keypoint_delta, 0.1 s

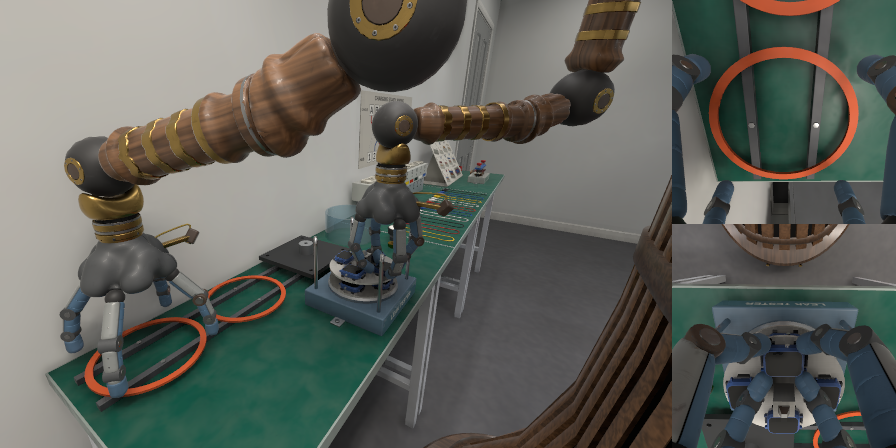R 106 301 580, 0 100 0, -98 0 -22, 45, tips 0 -33 178, 32 -1 178, 0 32 179, -32 0 178. L -319 354 419, 0 100 0, 98 0 21, 190, tips 0 104 179, 105 0 179, 0 -105 179, -104 0 179. Camera 1205, 0 34 94, 100 -1 0

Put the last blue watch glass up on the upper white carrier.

R499500501505499500497499498t500498500i501500500m500501500r499500500 L500519500496501500505500502t500500500i500500500m500500500r500500500
